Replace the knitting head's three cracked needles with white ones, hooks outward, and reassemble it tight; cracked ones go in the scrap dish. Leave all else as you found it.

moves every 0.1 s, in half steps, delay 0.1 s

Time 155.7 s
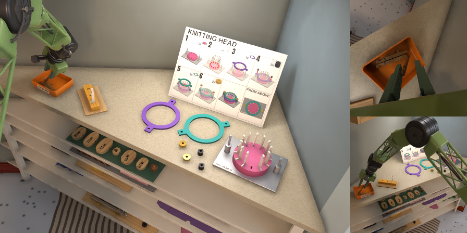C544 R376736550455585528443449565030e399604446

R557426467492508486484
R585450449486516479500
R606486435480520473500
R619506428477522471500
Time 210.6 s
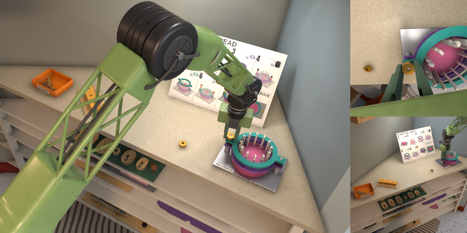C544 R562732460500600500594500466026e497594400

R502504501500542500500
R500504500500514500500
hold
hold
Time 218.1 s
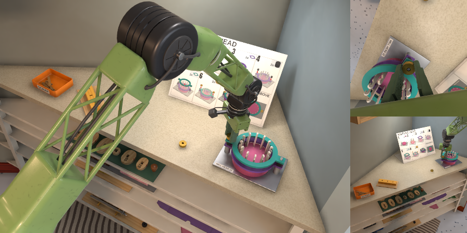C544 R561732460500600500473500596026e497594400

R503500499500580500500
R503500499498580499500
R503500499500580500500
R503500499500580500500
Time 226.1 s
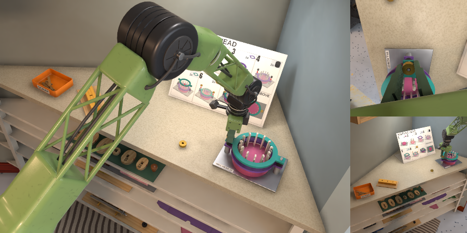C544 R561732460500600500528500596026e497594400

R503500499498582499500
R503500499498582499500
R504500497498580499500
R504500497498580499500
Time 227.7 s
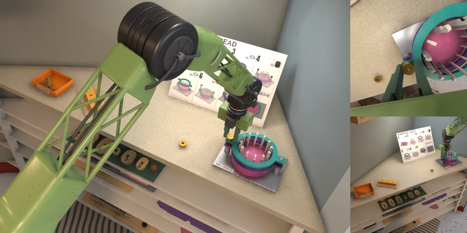C544 R562732460500600500581500442026e497594400

hold
R500498500500498500500
R500498500500492500500
R500500500500466500500
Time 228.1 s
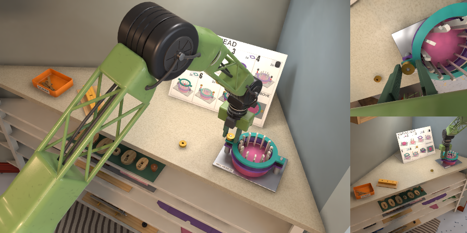C544 R562732460500600500582500443034e497594400

R500502500500436500500
R500500500500422500500
R500500500500418500500
R500500500500418500500
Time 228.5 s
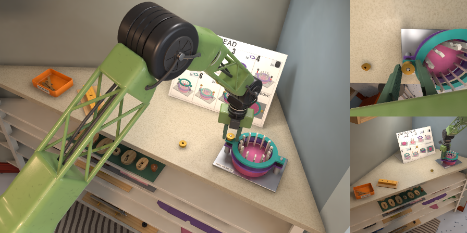C544 R562732460500600500599500486034e497594400

R500500500500420500500
R500500500500420500500
R500500500500418500500
R500500500500418500500
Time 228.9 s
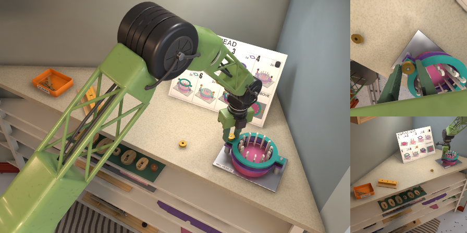C544 R562732460500600500589500546034e497594400

R500500500500420500500
R500500500500420500500
R500500500500420500500
R500500500500420500500
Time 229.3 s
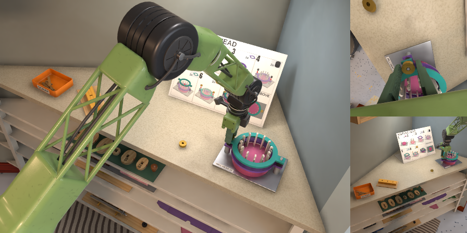C544 R562732460500600500547500589034e497594400

R500500500500418500500
R500500500500418500500
R500500500500420500500
R500500500499420502500
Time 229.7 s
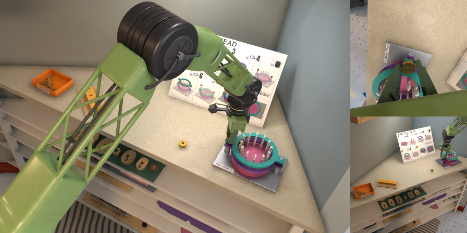C544 R562732460500600500487500599034e497594400

R500500500499418502500
R500500500500418500500
R500500500500420500500
R500500500500420500500
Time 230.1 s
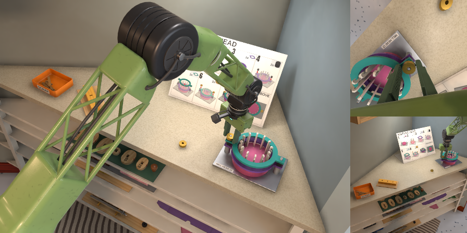C544 R562732460500600500432500574034e497594400

R500500500500420500500
R498500499500420500500
R500500500500418500500
R500500500500418500500
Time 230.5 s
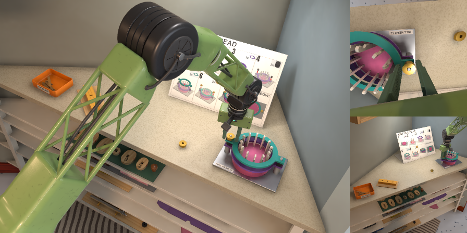C544 R562732460500600500402500522034e497594400

R500500500500420500500
R500500500500420500500
R500500500500418500500
R500500500500418500500
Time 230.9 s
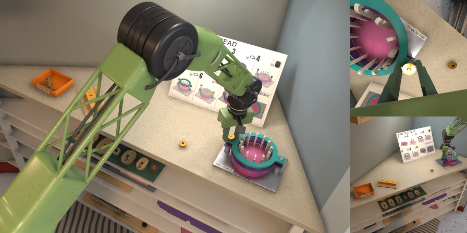C544 R562732460500600500408500462034e497594400

R500500500500420500500
R500500500500430500481
R500500500500460500500
hold
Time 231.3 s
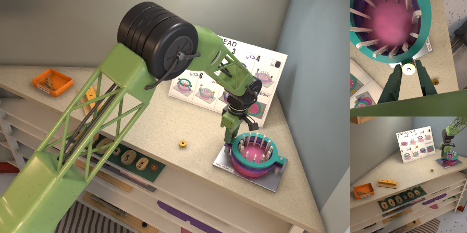C544 R562732460500600500441500419030e497594400

hold
R500500500500500500500
hold
R500500500500510500500
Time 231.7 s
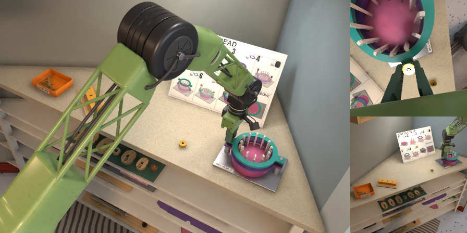C544 R562732460500600500442500418026e497594400

R500500500500542500500
R500500500500570500500
R500500500500582500500
R500500500500582500500
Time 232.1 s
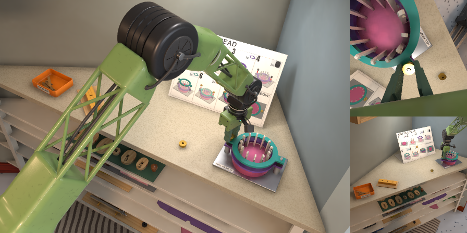C544 R562732460500600500417500444026e497594400

R500500500500582500500
R502500501500584500500
R502500501500584500500
R502500501500582500500
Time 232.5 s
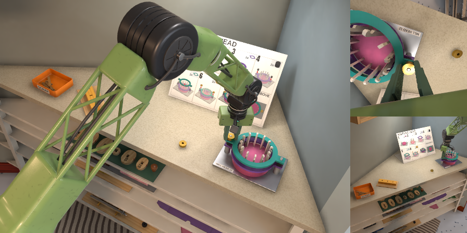C544 R561732460500600500400500504026e497594400

R502500501500582500500
R502500501500584500500
R502500501500584500500
R502500501500582500500
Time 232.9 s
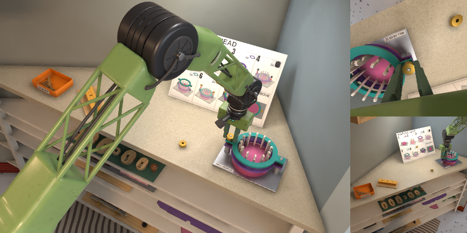C544 R561732460500600500421500561026e497594400

R502500501500582500500
R502500501500582500500
R503500499498584499500
R503500499498584499500
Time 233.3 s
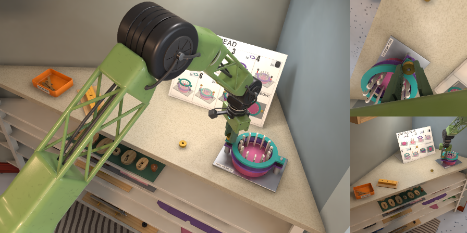C544 R561732460500600500472500596026e497594400

R503500499498582499500
R503500499498582499500
R503500499498584499500
R503500499498584499500
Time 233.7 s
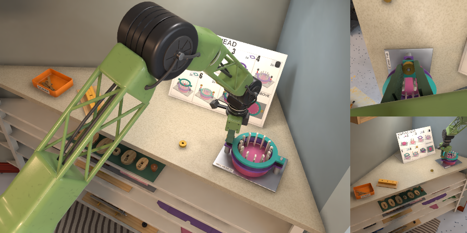C544 R561732460500600500533500594026e497594400

R503500499498584499500
R503500499500584500500
R503500499500584500500
R503500499500586500500
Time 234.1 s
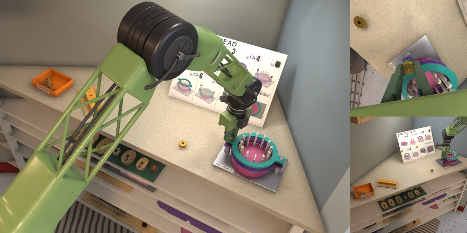C544 R562732460500600500581500558026e497594400

R500500500500588500500
R502500501500576500500
R502500501500544500500
R502500501500516500500
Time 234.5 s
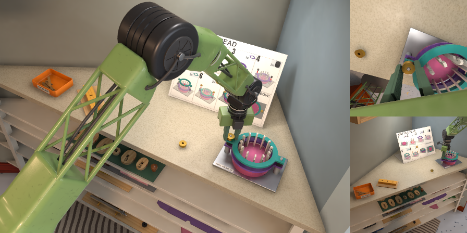C544 R561732460499600500600501506027e497594400

hold
hold
R502500501500498500510
R502500501500498500507
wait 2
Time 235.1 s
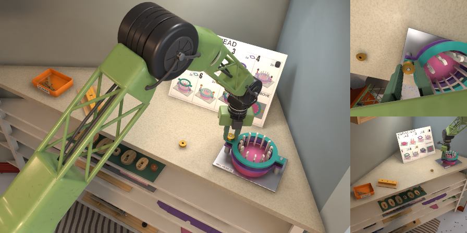C544 R561732460499600500600501503027e497594400

hold
hold
hold
hold
R500482500
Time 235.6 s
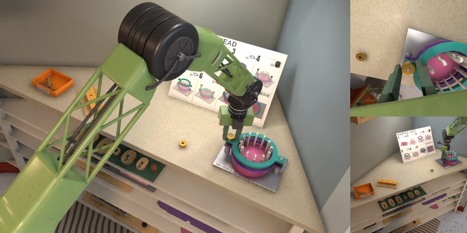C544 R562732460499600500600501503034e497595400

R496466498500496500500
R481464501501468498500
R467476507500438500500
R456488510500422500500
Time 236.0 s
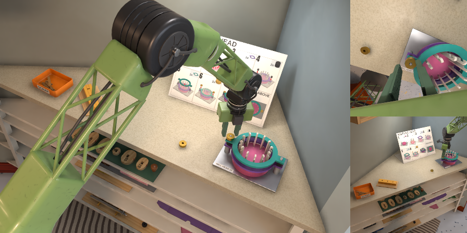C544 R559726461500600500598500520034e495591399

R453496506500418500500
R453500506500416500500
R454500509500416500500
R454500509500416500500
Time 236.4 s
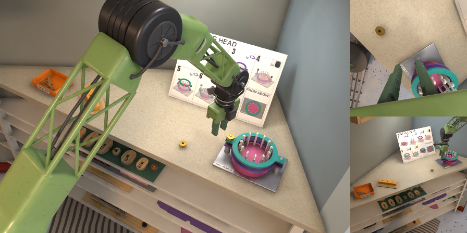C544 R549725462500600500568500573034e489587400

R453500506499416502500
R455500507499416502500
R454500509500416500500
R452500508500418500500
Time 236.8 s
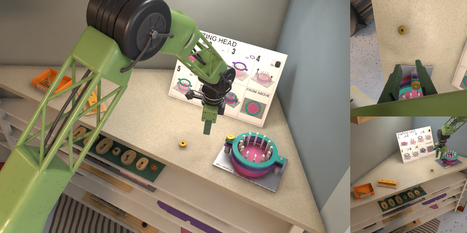C544 R539726464500600500511500599034e483584401

R453500506500418500500
R454506509500416500500
R454512509500416500500
R453528506499416502500
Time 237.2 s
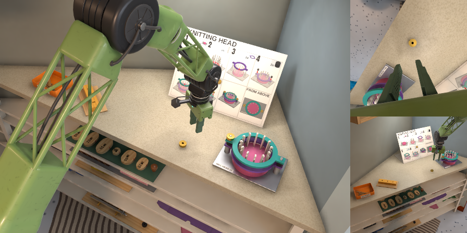C544 R529726466500600500451500587034e477582403

R455544507499420502500
R468562505500442500500
R482566504500466500500
R493544501500484500500
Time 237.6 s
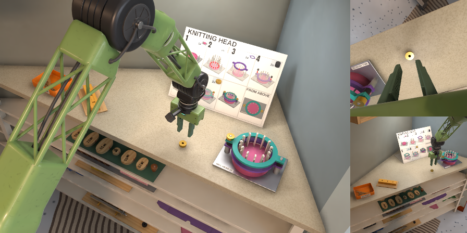C544 R521737468500600500415500552034e475584408

R497516501
hold
hold
R500524500
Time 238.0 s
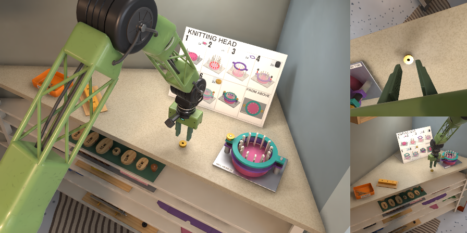C544 R520741468500600500413500549034e476587410

R500546500
R500558500
R498550499
R500530500
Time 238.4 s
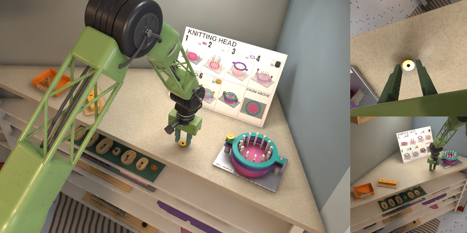C544 R520750468500600500413500549034e479592414

hold
hold
R500500500500500500481
R500500500
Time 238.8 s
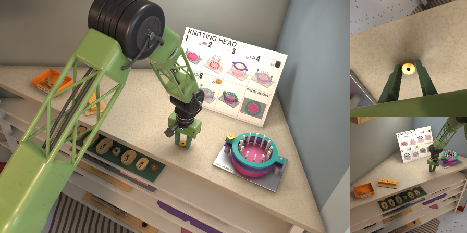C544 R520753468500600500413500549034e480594415

hold
hold
hold
hold
